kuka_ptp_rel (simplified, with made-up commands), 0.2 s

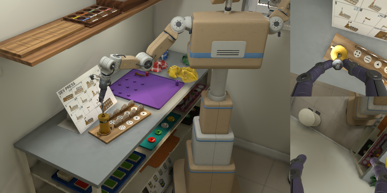R joints -31 144 19 110 -51 33 56, 360 -388 417, 0 0 -100, 0 100 0, 126, tips 0 -74 146, 0 74 147. L joints -28 38 132 65 30 -104 20, -251 723 260, 3 21 -98, 99 -17 0, 15, tips 0 15 145, 0 -17 146. Torso joints 754. Base. Camera -1858 437 1285, 85 2 -53, 2 -100 0

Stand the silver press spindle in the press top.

L: PTP_REL {A1 0.03, A2 -0.18, A3 -0.06, A4 0.32, A5 0.04, A6 -0.20, A7 -0.04}
L: GRIP(0.1)
